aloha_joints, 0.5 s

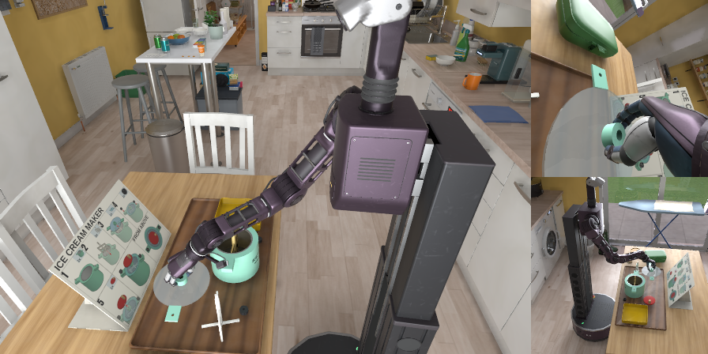R joints 29 3 -50 66 1 -48 0, 541 38 127, 26 -28 -92, 71 70 -1, 30, tips 12 17 104, 20 60 106, 6 60 105, -9 36 47, -18 35 43. Torso joints 849. Base. Camera 164 676 956, 14 -82 -56, -99 -16 -2
[0.511, 0.052, -0.871, 1.153, 0.019, -0.833, 0.003, 0.37, 0.012, 0.017, 0.104, 0.020, 0.060, 0.106, 0.006, 0.060, 0.105, -0.009, 0.036, 0.047, -0.018, 0.035, 0.043, 0.849, 0.000, 0.000, 0.000]

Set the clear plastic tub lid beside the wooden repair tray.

[0.517, -0.011, -0.868, 0.923, -0.033, -0.647, 0.033, 0.19, 0.013, 0.031, 0.101, 0.019, 0.053, 0.103, 0.006, 0.053, 0.103, -0.009, 0.035, 0.047, -0.018, 0.035, 0.043, 0.849, 0.000, 0.000, 0.000]
